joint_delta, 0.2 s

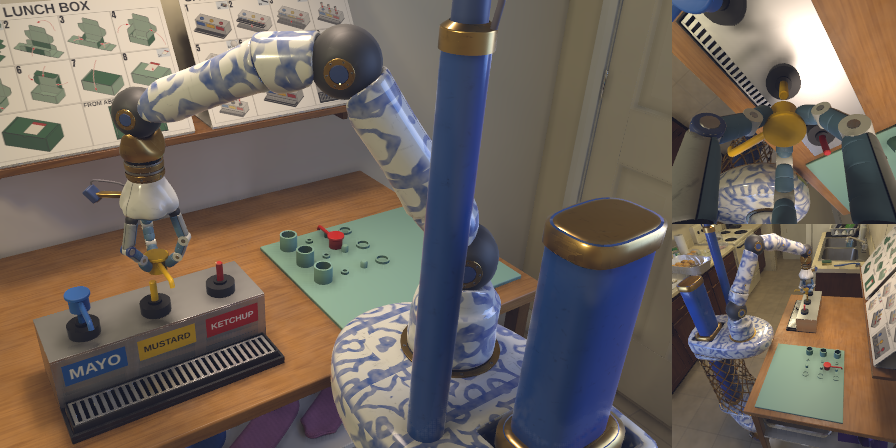R joints -56 26 -12 88 6 66 110, 389 361 217, 0 0 -100, 40 -92 0, 25, tips 0 -20 145, 18 11 146, -17 11 146. Torso joints 577. Base. Camera -550 630 790, 73 -49 -47, -54 -84 2

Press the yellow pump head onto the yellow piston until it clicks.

R497516501486493502498485t500526486i467481475m532481475 B500500500
